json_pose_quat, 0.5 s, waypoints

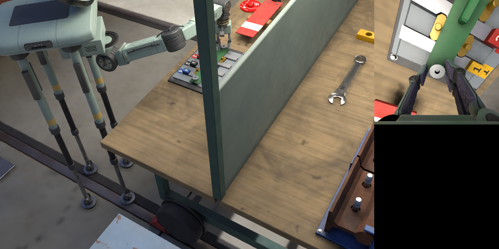R 817 140 57, 0 0 -100, -97 25 0, 39. Base. Camera 547 -1777 1507, 0 69 -73, 99 -11 -10
{"arm": {"position": [0.817, 0.140, 0.057], "rotation": [0.001, 0.613, -0.790, 0.002], "gripper": 0.039}, "base": [0.000, 0.000, 0.000]}

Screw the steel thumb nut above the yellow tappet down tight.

{"arm": {"position": [0.816, 0.140, 0.057], "rotation": [0.000, 0.854, -0.521, 0.002]}}
